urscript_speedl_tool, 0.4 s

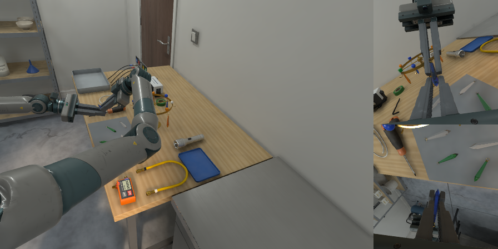R -329 578 893, -69 71 15, 12 33 -94, 9. L -339 607 902, 96 19 20, 13 33 -94, 13. Base. Camera 726, 6 58 81, 100 -10 0

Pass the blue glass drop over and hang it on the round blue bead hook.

speedl(in_tool([0.001, 0.001, -0.006, -0.01, 0.00, 0.00]), a=5) # right
rq_move(195) # right
speedl(in_tool([0.000, 0.000, 0.000, 0.00, 0.00, 0.00]), a=5) # left
rq_move(232) # left
set_base([0.000, 0.000, 0.000])
